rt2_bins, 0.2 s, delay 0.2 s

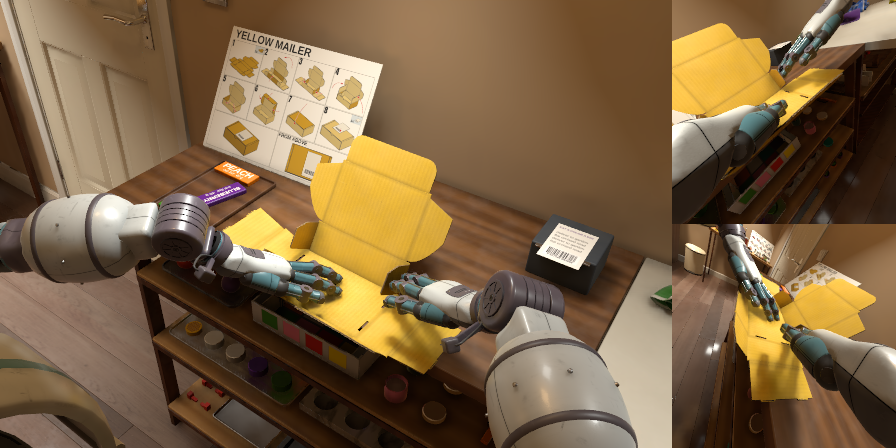R 738 -221 849, 6 11 -99, 50 85 13, 35, tips 73 128 91, 37 177 120, 6 189 126. L 645 46 819, -5 -17 -98, -90 44 -3, 38, tips 73 -128 92, 38 -177 119, 7 -195 116. Base. Camera 56 -507 1624, 66 47 -59, 59 -81 1

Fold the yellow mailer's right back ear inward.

0 137 142 118 128 128 128 180 128 128 128 128 128 128 128 129 127 128 128 128 128 128 128 206 128 128 128 128 128 128 128 130 130 128 128 128
